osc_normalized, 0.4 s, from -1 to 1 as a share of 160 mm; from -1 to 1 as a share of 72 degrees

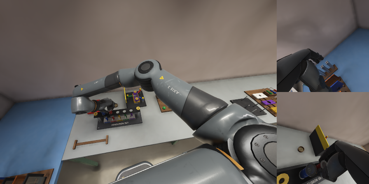R 510 67 170, -1 -9 -100, 60 -80 6, 18, tips 16 29 123, 25 61 125, 6 65 125, -14 43 57. L 346 603 356, 0 1 -100, -23 -97 -1, 96, tips 17 13 122, 29 -106 123, 6 -107 125, -18 -107 121. Base. Head -17 48. Camera 126 -23 721, 64 -20 -74, -30 -95 0

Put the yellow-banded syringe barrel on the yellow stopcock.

[0.009, -0.019, 0.059, 0.000, 0.000, 0.000, 0.05, 0.008, -0.072, -0.002, 0.010, 0.099, -0.003, 0.000, 0.070, -0.005, 0.000, -0.016, 0.055, 0.000, 0.000, 0.000, 0.000, 0.000, 0.000, -1.00, 0.000, 0.000, 0.000, 0.000, 0.000, 0.000, 0.000, 0.000, 0.000, 0.000, 0.000, 0.000, 0.000, 0.000, 0.000, 0.000, 0.000]
